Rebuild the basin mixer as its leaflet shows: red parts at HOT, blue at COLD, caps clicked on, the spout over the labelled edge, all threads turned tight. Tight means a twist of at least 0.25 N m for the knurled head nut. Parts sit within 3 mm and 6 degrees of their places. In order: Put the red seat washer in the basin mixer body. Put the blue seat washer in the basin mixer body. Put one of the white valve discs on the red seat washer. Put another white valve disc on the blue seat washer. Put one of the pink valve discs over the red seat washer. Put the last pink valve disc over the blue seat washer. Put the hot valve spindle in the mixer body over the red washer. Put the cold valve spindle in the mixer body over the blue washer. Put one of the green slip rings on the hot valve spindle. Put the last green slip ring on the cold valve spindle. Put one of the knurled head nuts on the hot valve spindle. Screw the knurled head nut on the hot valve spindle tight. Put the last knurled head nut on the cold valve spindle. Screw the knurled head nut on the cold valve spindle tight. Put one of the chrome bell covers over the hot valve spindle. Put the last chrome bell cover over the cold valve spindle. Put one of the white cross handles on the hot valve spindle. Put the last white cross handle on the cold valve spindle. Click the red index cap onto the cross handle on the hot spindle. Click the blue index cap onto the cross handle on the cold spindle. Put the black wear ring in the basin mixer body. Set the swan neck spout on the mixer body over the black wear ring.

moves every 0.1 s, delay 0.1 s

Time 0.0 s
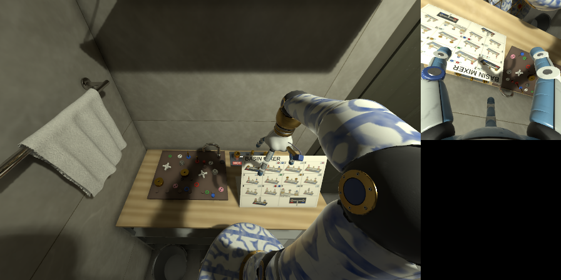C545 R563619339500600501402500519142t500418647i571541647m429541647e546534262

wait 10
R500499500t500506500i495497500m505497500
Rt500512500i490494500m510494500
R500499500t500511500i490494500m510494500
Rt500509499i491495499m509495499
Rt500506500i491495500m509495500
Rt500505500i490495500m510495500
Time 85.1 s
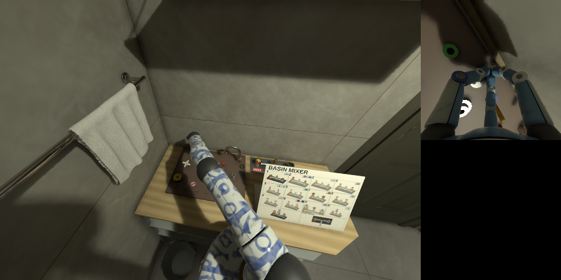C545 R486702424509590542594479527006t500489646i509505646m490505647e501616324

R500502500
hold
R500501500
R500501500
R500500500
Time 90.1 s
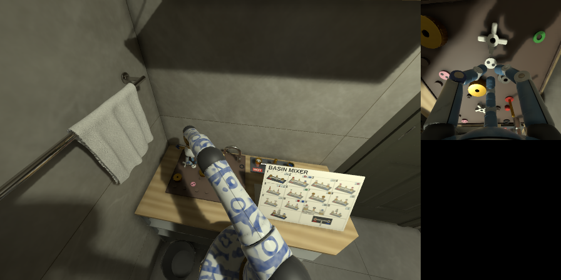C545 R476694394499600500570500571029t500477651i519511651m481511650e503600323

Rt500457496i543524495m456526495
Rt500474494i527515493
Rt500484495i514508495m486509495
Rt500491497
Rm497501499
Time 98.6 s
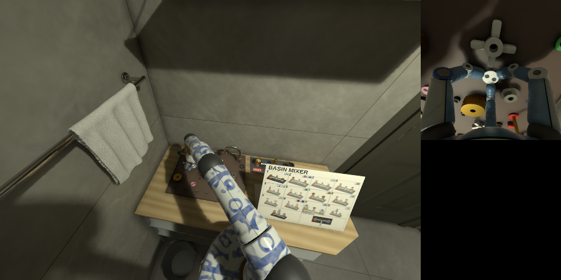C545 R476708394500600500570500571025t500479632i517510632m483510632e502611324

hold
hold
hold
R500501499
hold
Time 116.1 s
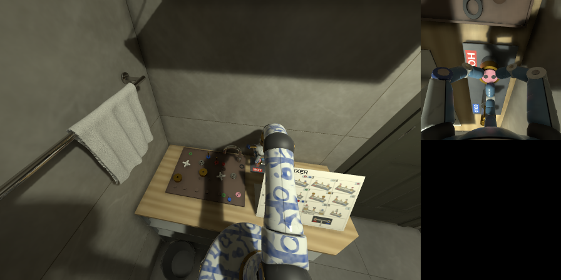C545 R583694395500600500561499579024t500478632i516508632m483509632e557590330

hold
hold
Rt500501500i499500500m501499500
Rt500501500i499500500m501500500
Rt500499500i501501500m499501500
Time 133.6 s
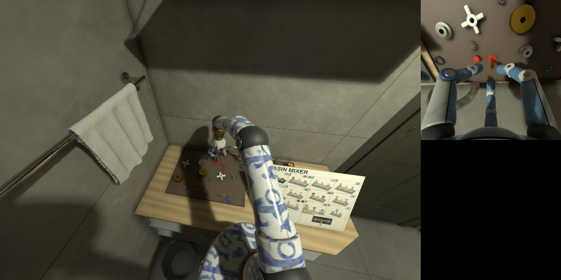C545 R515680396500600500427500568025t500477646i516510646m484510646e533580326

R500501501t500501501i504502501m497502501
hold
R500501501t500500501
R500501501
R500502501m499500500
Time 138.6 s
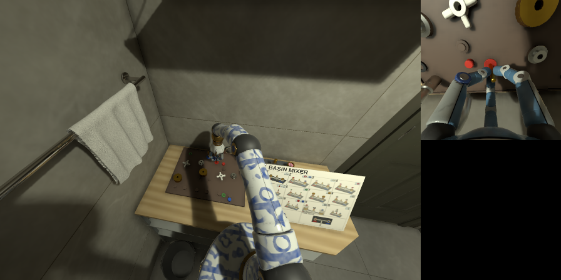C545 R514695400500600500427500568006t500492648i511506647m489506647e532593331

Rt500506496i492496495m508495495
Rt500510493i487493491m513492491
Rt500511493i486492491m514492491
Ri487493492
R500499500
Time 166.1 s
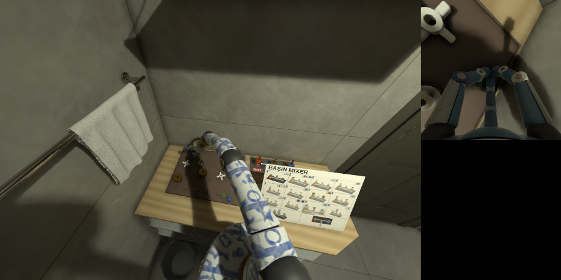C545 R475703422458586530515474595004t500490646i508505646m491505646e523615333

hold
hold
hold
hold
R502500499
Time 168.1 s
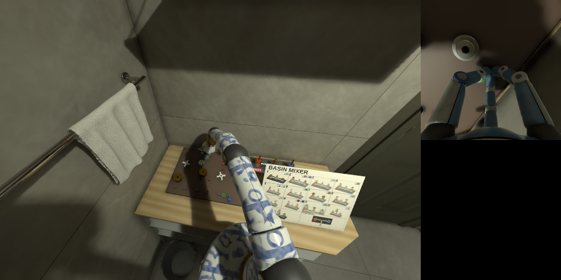C545 R496703413478597514508487599003t500491647i508505647m491505646e525607333

R515500490496499494500
R512501491496499495500
R510500493497500496500
R507500495498500497500
R504500497499500498500
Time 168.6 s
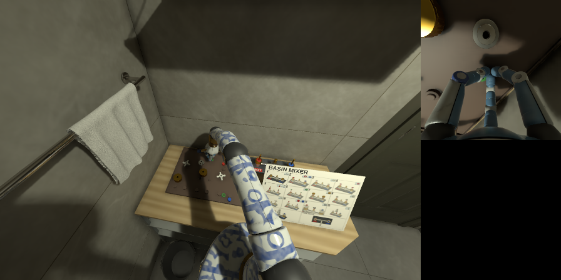C545 R503703408487599508506493600005t500489647i508505647m491505646e524604332

Rt500499500
R500500499
hold
Rt500499500
Rt500501500
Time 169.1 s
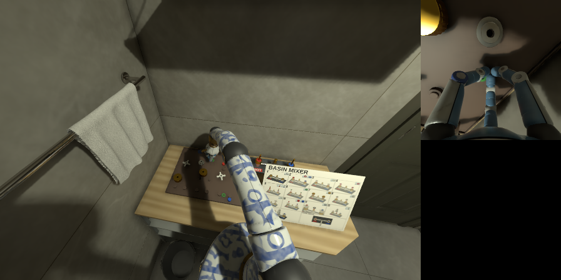C545 R504703408488599507506493600005t500489647i508505646m491505646e524604332

R500496500t500501500
R501490499
R502484493499499499500
R503481484499498498500
R507480471498498495500
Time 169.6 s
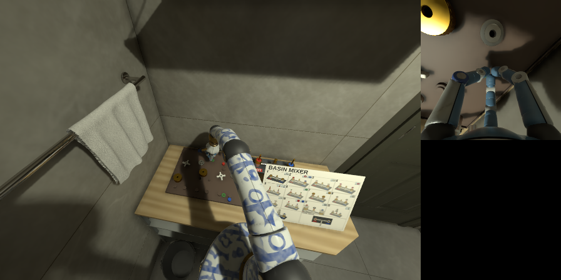C545 R505698405489599507505494600004t500490647i508505646m491505646e524596330

R514481457496497493500
R517486456495497493500
R515494466495498494500
R511501480497498496500
R506505491498499498500
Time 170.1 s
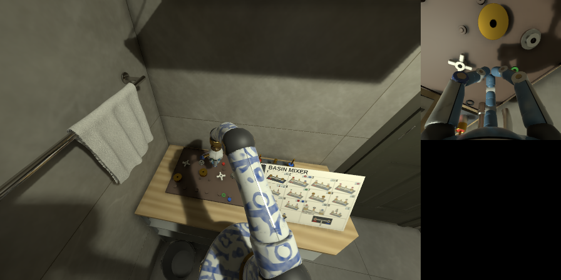C545 R511692387499600501501499600004t500490647i508505647m491505646e522580324

R503505496
R501503499499500499500
hold
hold
hold
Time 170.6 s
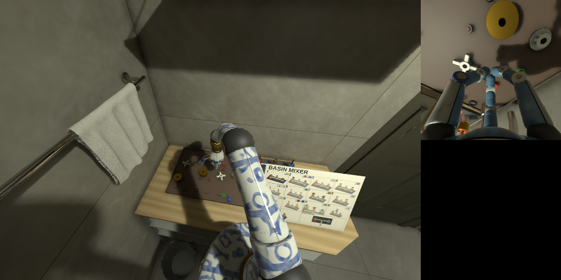C545 R512694386500600500500500600004t500490647i508505647m491505646e522580323

hold
Rt500497501i503502501m497502501
Rt500480506i518511506m482511506
Rt500453507i533519507m467519507
Rt500447503i544526503m456526503
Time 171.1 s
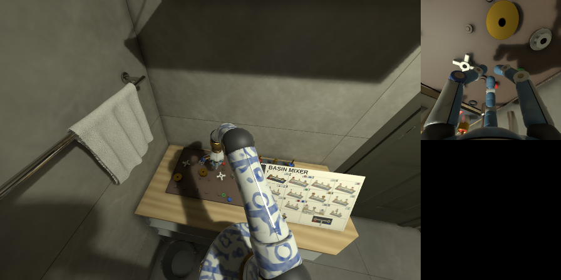C545 R512694386500600500500500600043t500468653i524514652m475514652e522580323

Rt500457496i543525496m458525496
Rt500474494i532519493m468519493
Rt500483494
Rt500490496
hold
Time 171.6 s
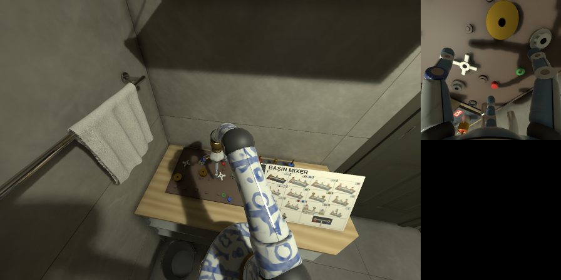C545 R512694386500600500500500600142t500420648i569540648m431540648e522580323

Rt500510499i497498499m503498499
R500500500500501500500t500514500i491495499m509494499
R499500501500503500500t500513500i491494500m509494500
R499500503500504500500t500508500i491494500m509495500
R499501504500505500500t500505500i491494500m510495500
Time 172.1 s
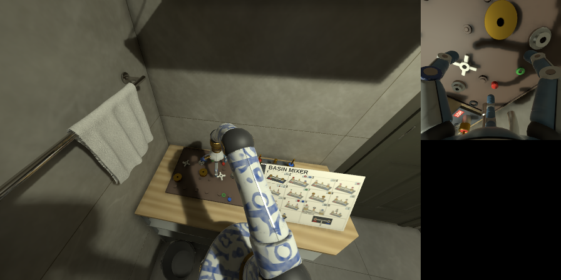C545 R512694386500600500504500600121t500433647i560534647m440534647e521580324

R499502505500507500500t500505500i491495500m509495500
R499502506500508500500t500505500i491495500m509495500
R499502506500508500500t500506500i490495500m509494500
R499502506500508500500t500507500i490495500m509494500
R498501506501508500500t500508500i490494500m510494500
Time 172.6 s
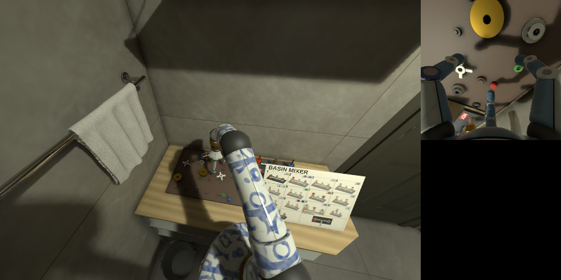C545 R512695389500600500516500599096t500441647i547527647m453527647e520583324

R498502506500509500500t500508500i490494496m510494496
R499502506500509500500t500508500i490494492m510494492
R499502506500508500500t500508500i490494488m510494488
R499502506500508500500t500510496i490494489m510494489
R498502506500509500500t500511491i491495493m510495493
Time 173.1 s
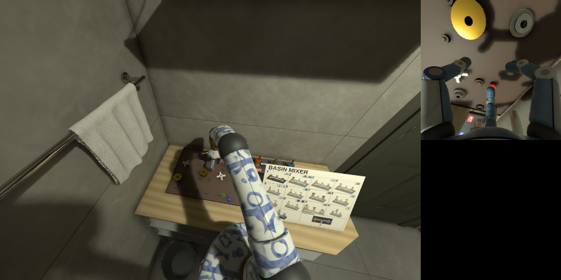C545 R511696393500600500533500595058t500455646i528516635m471516635e519588326

R498501506501509500500t500512488i495497497m505497497
R499501506501508500500t500512490i497498500m503498500
R499502506500508500500t500509494i497498500m503498500
R498502507500508500500t500507498
R498502506500508500500t500503501i499500500m501500500
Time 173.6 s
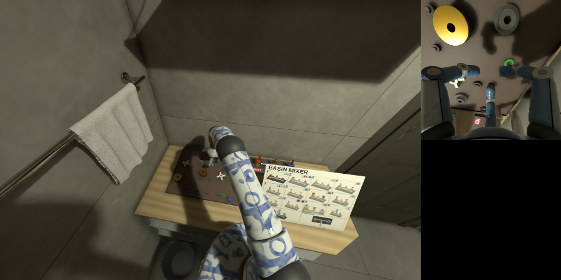C545 R510697396500600500547500588036t500472633i522513633m478512633e518592327

R499502506500509500500t500496502i496498498m504498498
R499502506500509500500t500494501i499500500m501500500
R499502506500508500500t500502498
R499501506501508500500t500506498i501501501m499501501
R499501506501508500500
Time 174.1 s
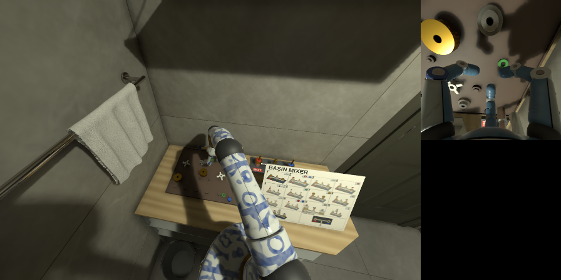C545 R509698399500600500560500580034t500473633i520512632m480512632e517596328

R499502506500508500500i501500500
R499502506500509500500
R499502506500509500500
R498502506500508500500
R498502507500508500500
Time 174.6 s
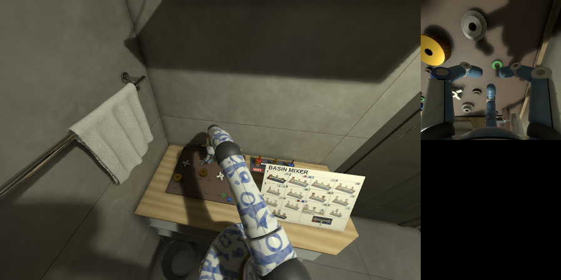C545 R508699403500600500572500569033t500475632i521512632m479512633e517601330

R499502505500507500500
R500501504501506500500
R500500503501504500500
R499500503500503500500
hold
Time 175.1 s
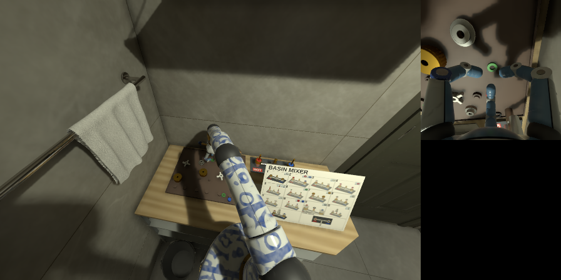C545 R508700405500600500578500562033t500475632i521512632m479512633e517604330

hold
hold
hold
hold
hold
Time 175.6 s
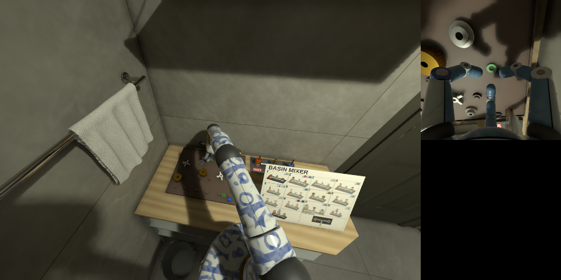C545 R508700405500600500579500561033t500475632i521512632m479512633e518605330

R500507500
R500514500
R499516501
R499512501
R500509500
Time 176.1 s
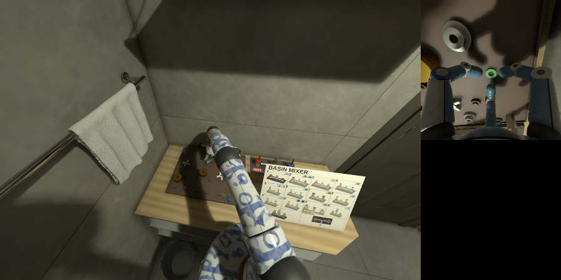C545 R508705405500600500579500561033t500475632i521512632m479512633e518609331

R500505500
R500503500
R500502500
hold
hold
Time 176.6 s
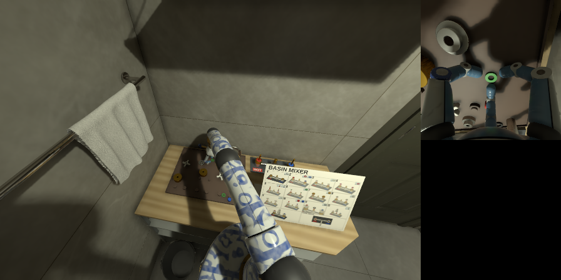C545 R508707405500600500579500561033t500475632i521512632m479512633e518612331

Rt500502500i498499500m502498500
Rt500505500i496498500m504497500
hold
Rt500504500i496498500m504498500
Rt500503500i496498500m504498500
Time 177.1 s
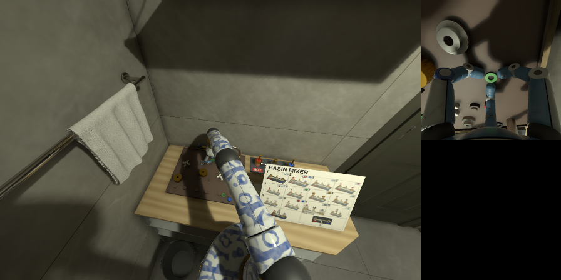C545 R508707405500600500579500561025t500480632i518510632m483510633e518612331

Rt500503500i496498500m504498500
Rt500503500i496497500m504498500
Rt500504500i496497500m504498500
Rt500500499i499499499m502499499
R500501499t500502498i496498497m504498497
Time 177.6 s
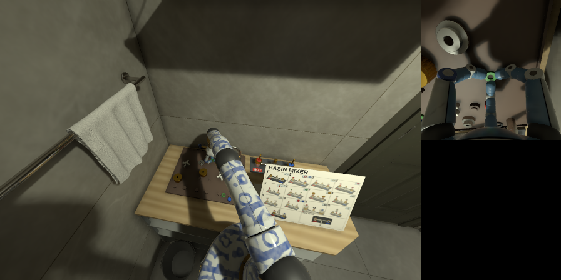C545 R508707405500600500579500561017t500484633i514508633m486508633e518612331

Ri496498496m504497496
R500501500
hold
Ri497498498m504498498
hold
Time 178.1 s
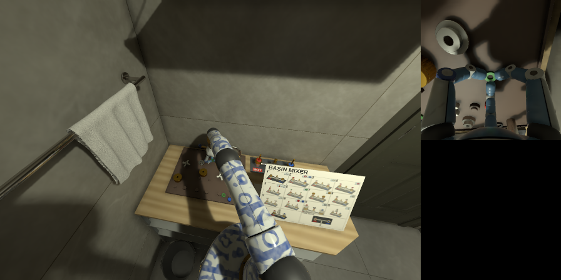C545 R508707405500600500579500561016t500483632i514508632m487507632e518612331

hold
R500498500
R500495500
R500491500
R501486499
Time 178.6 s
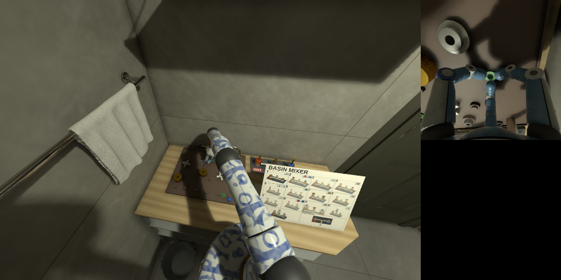C545 R508706405500600500579500561016t500483632i514508632m487508632e518611331

R502477499
R505468497
R512456493
R521448488
R531448485
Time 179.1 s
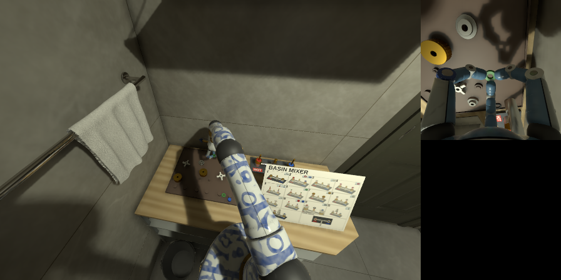C545 R513687402500600501579500561016t500483632i514508632m487508632e519591327

R540453485
R549462486
R555469487
R559478490
R562485493m503497498
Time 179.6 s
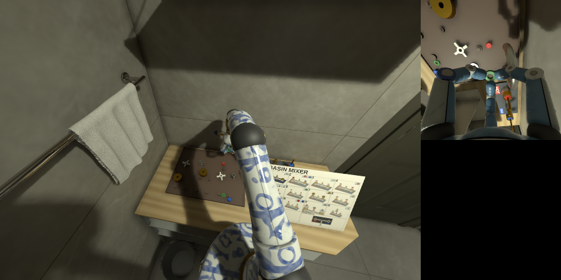C545 R538668395500600501579500561016t500483632i514508632m487508632e531571321

R564493496
R564498499
R563504502
R561509503
R552512503
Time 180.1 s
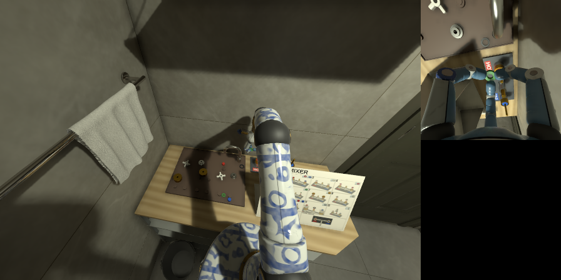C545 R569667394500600500579500561016t500483632i514508632m487507632e544572322

R539513504
R523512503
R511510501
R504506500
hold
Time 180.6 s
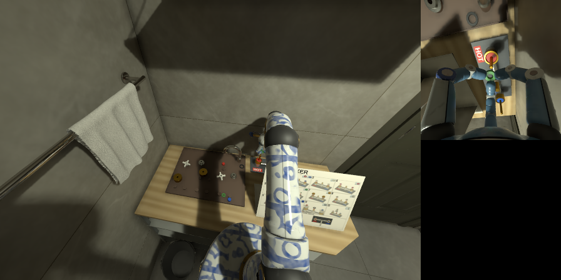C545 R584674395500600499579500561016t500483632i514508632m487507632e554580326

hold
R500500501501500500500
hold
hold
hold
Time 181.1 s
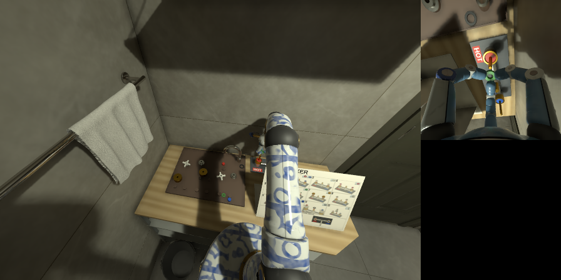C545 R584674395500600500579500561016t500483632i514508632m487507632e554579326

R500506500499500502500t500503498i497499499m502496498
R500512501498500505500
R501513501498500505500
R500510501498500504500
R500509500
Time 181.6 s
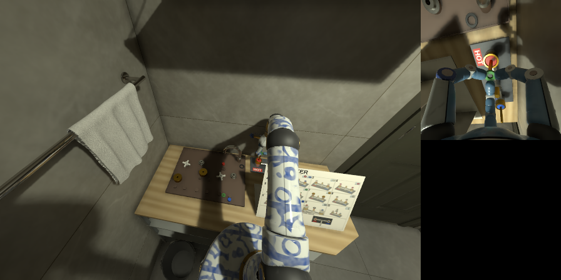C545 R584679395494600497579506561016t500483632i514508632m486506632e558585328

R500509500
R500511500
R500515500t500502498i498498499m503498498
R500521500i499499499m502499498
R500524500
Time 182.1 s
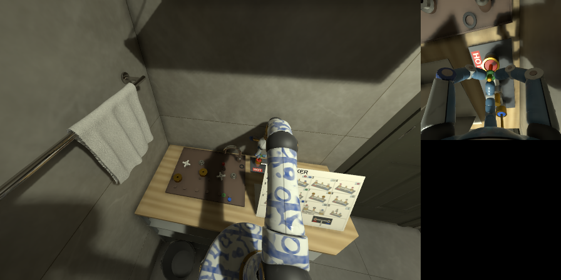C545 R584686395493600497579507561016t500483632i514508632m487507632e559589329

R500520500t500502499
R500515500
R500509500
R500504500
R500501500
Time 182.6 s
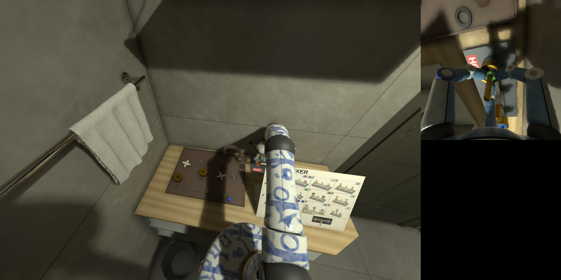C545 R584693395493600497579507561016t500483632i514508632m486506632e559594331

hold
hold
Rt500501500i499499500m501500500
Rt500500499i499500500m500500501
Rt500499500i501501500m499501500
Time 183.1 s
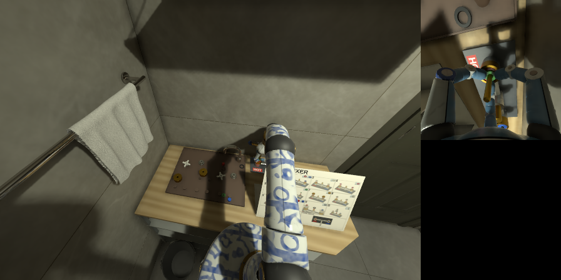C545 R584693395493600497579507561016t500483632i514508632m486507632e559594331

Rt500498500i502501500m498501500
Rt500497500i503502500m497501500
R500500500i503502500m497502500
Rt500499500m498502500
hold
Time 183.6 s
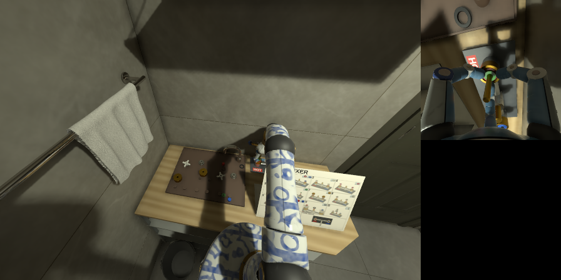C545 R584694395493600497579507561023t500480632i517510632m483508632e559594331

Rt500500501m499502501
hold
hold
R500492500t500494500i505503500m495503500
R501483500t500490500i509505500m492505500
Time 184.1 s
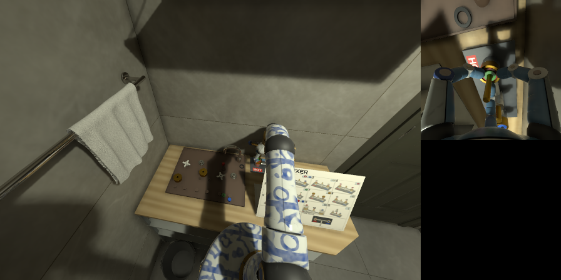C545 R584692395493600497579507561027t500479633i518511632m482511633e559593330

R502471501
R502463500
R496464495500498500500m498501500
R487472488500496500500e485471490
R473489479501492499500e478467487
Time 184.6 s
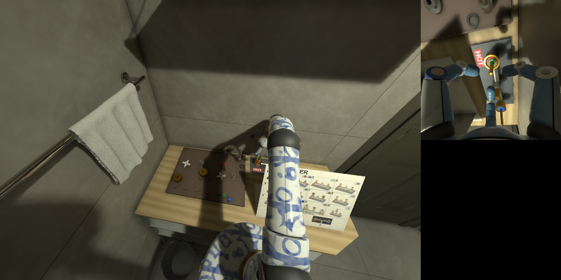C545 R582676393493600498577506563044t500470633i526515632m475515633e556581326

R462506470501489499500e475467485
R458515464501487499500e476472485
R457516464500487499500e478477486
R457516464500487499500
R457516465500487499500
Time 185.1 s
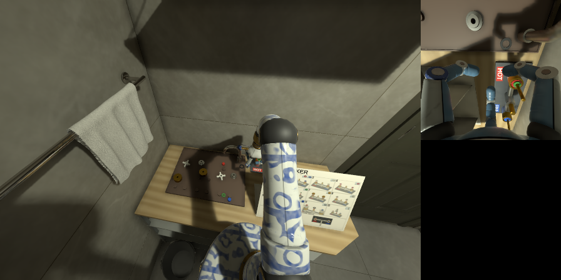C545 R562682378496600499563503578044t500470633i526515632m474515633e546568320

R457516465500487499500
R457516464500488499500
R457515464501488499500
R458515464501487499500
R458515464500487499500
